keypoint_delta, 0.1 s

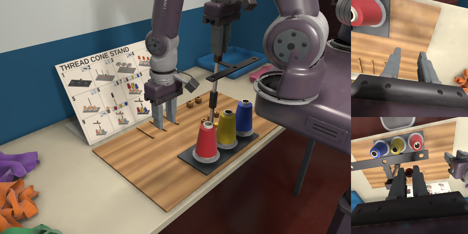R 120 270 779, 1 100 1, -70 1 -71, 17. L -29 446 695, 1 100 0, -71 0 -70, 36. Base. Camera 656, 0 53 85, 100 0 0

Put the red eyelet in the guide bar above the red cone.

R487520474494500493502499501 L500500500 B500500500
